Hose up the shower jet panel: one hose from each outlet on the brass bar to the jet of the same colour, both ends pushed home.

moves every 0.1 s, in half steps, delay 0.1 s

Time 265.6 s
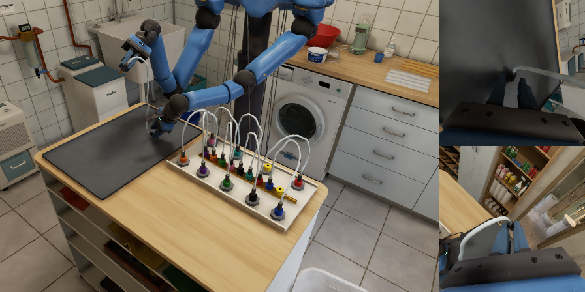C537 R424622517473533410425434498013e458678587 L442700531450580534473449582023e537649557

L488508501
hold
hold
L501500502500500500477
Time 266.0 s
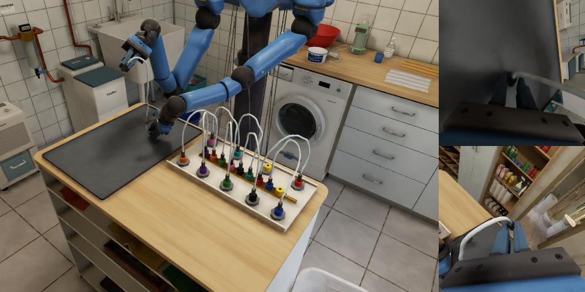C537 R424622517473533410425434498013e458678587 L440702531450580534473449582023e534644557

hold
hold
L502500499
hold
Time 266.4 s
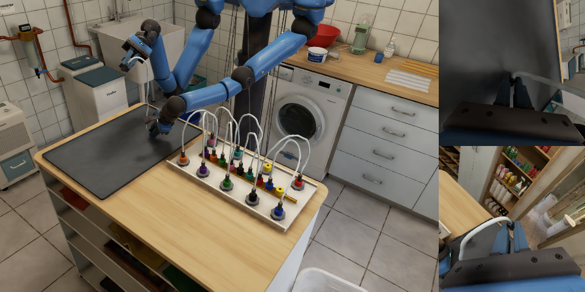C537 R424622517473533410425434498013e458678587 L440702531450580534473449582013e534644557

hold
L500490500
R502498499 L501478502
R503498497501500502500 L506458500497506505500
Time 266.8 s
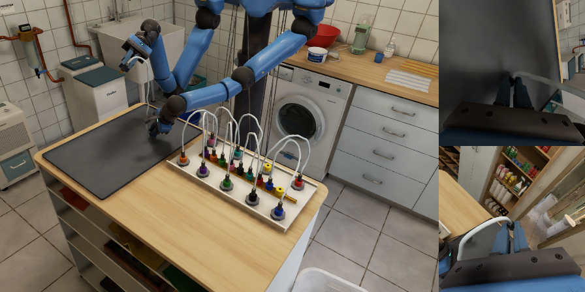C537 R424622517473533410425434498013e458678587 L440701531450580534473449582013e535644557

R507498494 L515440494492512510500
R516500490501498504500 L531424486484522517500
R521500486503496505500 L546414478477532522500
R525500483504496507500 L561416472472540528500
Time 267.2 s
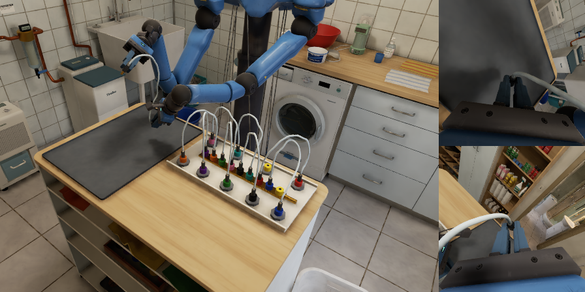C537 R425622516473533410426432498013e459678586 L444689530447578533485454587013e539651558

R528500480504496507500 L571420469467544531500
R530500480504496507500 L577424470462544530500
R530500480504496507500 L580428473464540530500
R530500480504496507500 L581430477470530528500
